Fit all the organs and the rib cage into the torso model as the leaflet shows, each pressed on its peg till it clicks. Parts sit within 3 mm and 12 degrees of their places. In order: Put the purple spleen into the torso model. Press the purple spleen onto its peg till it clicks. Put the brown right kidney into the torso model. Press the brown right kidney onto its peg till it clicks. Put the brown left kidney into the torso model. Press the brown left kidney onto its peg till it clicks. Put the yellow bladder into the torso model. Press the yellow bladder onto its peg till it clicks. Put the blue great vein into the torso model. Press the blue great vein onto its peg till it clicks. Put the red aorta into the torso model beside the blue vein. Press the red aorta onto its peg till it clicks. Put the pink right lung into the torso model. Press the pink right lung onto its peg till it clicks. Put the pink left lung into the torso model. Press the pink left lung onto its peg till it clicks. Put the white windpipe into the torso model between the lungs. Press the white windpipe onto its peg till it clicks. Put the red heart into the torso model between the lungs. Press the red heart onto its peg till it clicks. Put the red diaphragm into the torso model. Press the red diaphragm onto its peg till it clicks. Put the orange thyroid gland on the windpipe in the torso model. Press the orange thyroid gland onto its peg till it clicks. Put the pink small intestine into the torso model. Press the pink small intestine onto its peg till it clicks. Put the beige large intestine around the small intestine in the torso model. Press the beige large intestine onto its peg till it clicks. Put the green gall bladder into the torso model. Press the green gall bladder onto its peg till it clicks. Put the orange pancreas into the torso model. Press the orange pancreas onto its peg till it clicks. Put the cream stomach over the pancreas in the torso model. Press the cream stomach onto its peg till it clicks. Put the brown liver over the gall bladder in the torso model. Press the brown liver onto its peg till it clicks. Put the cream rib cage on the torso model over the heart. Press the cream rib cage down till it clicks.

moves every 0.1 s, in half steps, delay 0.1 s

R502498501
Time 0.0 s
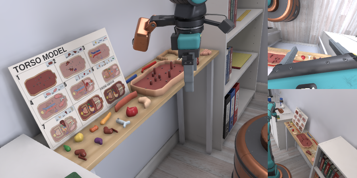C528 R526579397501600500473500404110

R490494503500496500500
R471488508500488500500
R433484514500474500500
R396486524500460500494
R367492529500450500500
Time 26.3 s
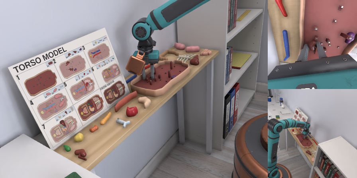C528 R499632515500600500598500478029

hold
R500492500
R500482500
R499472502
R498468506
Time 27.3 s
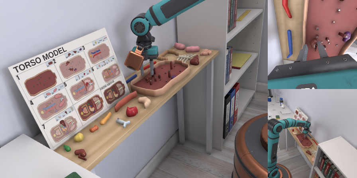C528 R498627516500600500598500478035

hold
hold
hold
R503500500
R503508500
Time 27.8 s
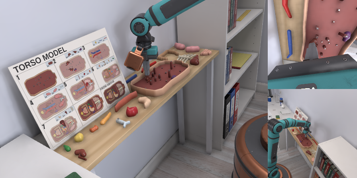C528 R498627516500600500598500478000

R503516500
R500522500
R500524500
R500530500
R500534500
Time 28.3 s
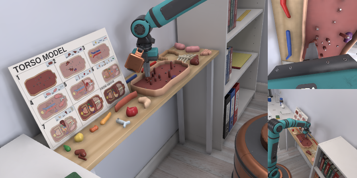C528 R498629516500600500598500478000

hold
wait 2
R500516500
R503504500
R503502500
R503500500
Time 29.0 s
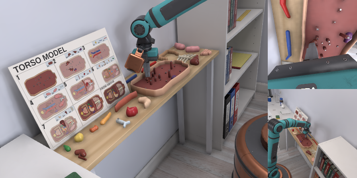C528 R498629516501600500598499478000

hold
hold
R502478494500502500500
R504458485500508500500
R508440450499526502500
R511442413500548503500
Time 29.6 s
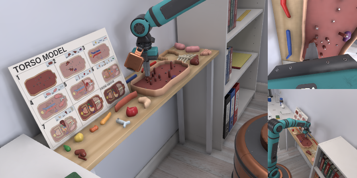C528 R498625515501600500597499475000

R515458383500564500500
R512478373500570500510
R507492379500572500500
R498498388499574502520
R489498396499578502500
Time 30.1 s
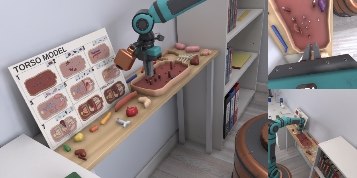C528 R500619493500600501578500437010

R484498402497578500508
R479496409497580500500
R476498413499580502507
R471498417499582502500
R467498419500582500507
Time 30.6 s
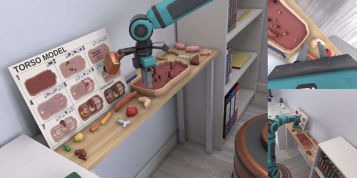C528 R496619470500600500522500402035

R464496422499582502500
R463498424499582502506
R463498424499584502500
R463496424498584499506
R463498424498584499500
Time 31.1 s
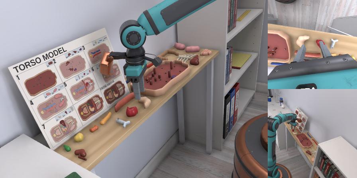C528 R488619454500600500466500406048

R463498424500584500504
R463498424499584502500
R463496424499584502500
R462496425499586502500
R461498422498586499500
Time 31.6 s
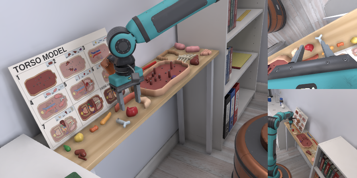C528 R478619435500600500413500451058

R455498420498586499500
R448498417498586499500
R434496412499586502500
R419496408499582502500
R395498410499564502500
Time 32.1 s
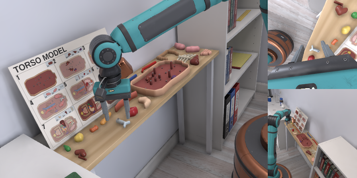C528 R468619419500600500400500509058

R378504419498544499500
R376524435498522499500
R391544452
R428554470
R461550485
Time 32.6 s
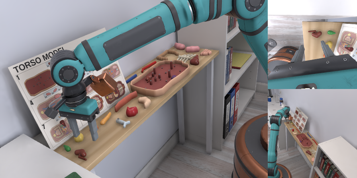C528 R443623402501600500409501540058

R488536496
R497524500
hold
R502502501
hold
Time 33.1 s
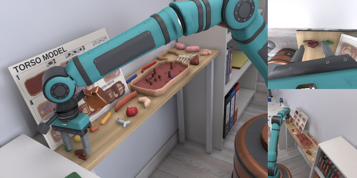C528 R438631400501600500408501540058

hold
hold
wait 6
R502508504500498500493
R501518506500496500500
R501522506
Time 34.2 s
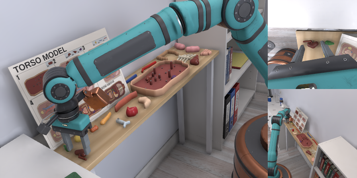C528 R438632400501600500408501539051

R500516503
R502508501
hold
hold
hold
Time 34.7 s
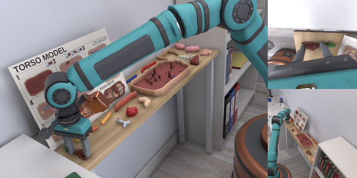C528 R438635400501600500408501538051

R502496501499500502497
R502496501499500502496
R502496501500500500497
hold
R503496500502500501497
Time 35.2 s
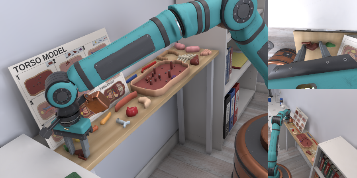C528 R438635400501600500408501538045

hold
R504496501499500502497
R502496501
R500492503
R503474502500498500500
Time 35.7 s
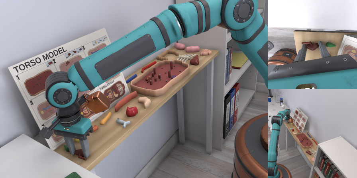C528 R438635400500600500408500538042

R510450507500492500500
R526426522500470500500
R544416539500446500500
R560430554502424501500
R568452560502414501500
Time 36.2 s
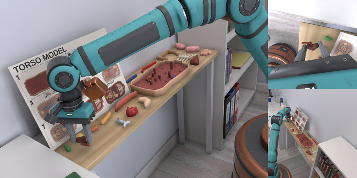C528 R443623404500600500402500518042

R570478564502410501500
R570490564500410500500
R570496564500410500500
R571496562500410500500
R570496564502410501500
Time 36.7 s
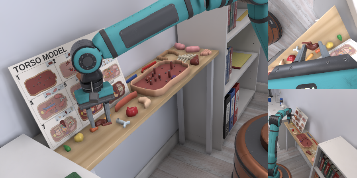C528 R459620419500600499416500446042

R570496564502410501500
R570496564502410501500
R570498564500410500500
R567498564501412498500
R567498564502412501500
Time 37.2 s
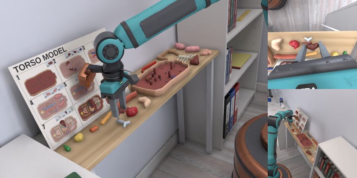C528 R473620432500600499463499407042

R563496566502412501500
R560496569500412500500
R558496569501412498500
R554498571500414500500
R552496570500414500500
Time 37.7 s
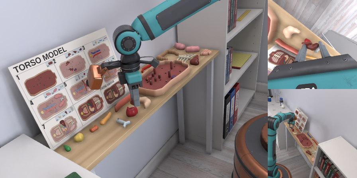C528 R486620446500600500530500404042

R550496573500414500500
R545498573500416500500
R543498576502416501500
R543498576502416501500
R541496577503416500500
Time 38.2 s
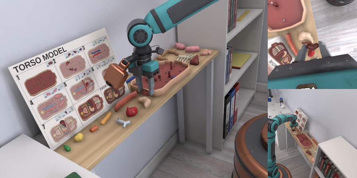C528 R496620462500600500581500442042

R540496576501418498500
R537498576501418498500
R540498576500418500500
R540498576500418500500
R538496575501418498500
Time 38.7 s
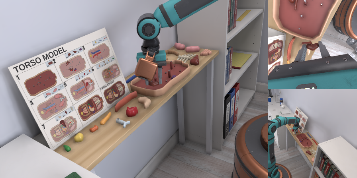C528 R505620480499600499600501508042

R538498575503418500500
R537500576503420500500
R538504575501420498500
R536510571501424498500
R533516566501428498500
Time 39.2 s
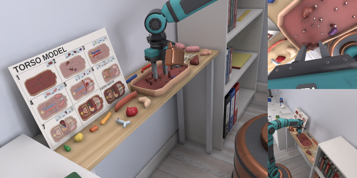C528 R513621497500600499576500564042

R525524552502444501500
R519530537503460500500
R513528520501478498500
R505520509501488498500
R503510502500496500500
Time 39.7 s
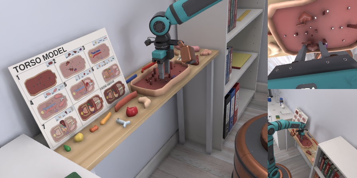C528 R517626505500600500554500584042

hold
hold
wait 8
R501500498
hold
hold
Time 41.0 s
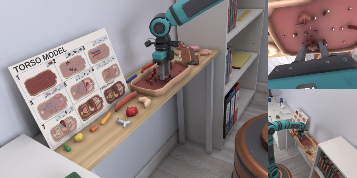C528 R517627505500600500554500584042

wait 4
R500506500498500499500
R499512502497498498500
R499516502
R500514500
R501510498
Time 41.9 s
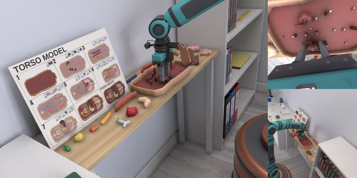C528 R516630505501600498553501585042

R501508498
R500506500
R500506500
hold
hold
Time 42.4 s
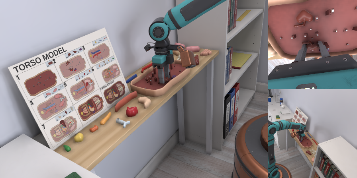C528 R516632505501600498553501585042

hold
hold
hold
R503500500500500500505
hold
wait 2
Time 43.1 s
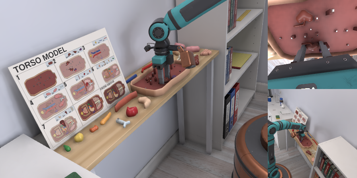C528 R516632505501600498553501585047

R500492500
R500480500
R504474498502500501500
R510474493503500502500
R513482493
hold
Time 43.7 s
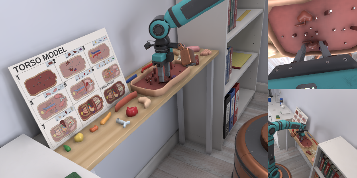C528 R517629504501600499553500585047

hold
hold
R501498498500500500460
R501498498500500500460
R503498500502500501464
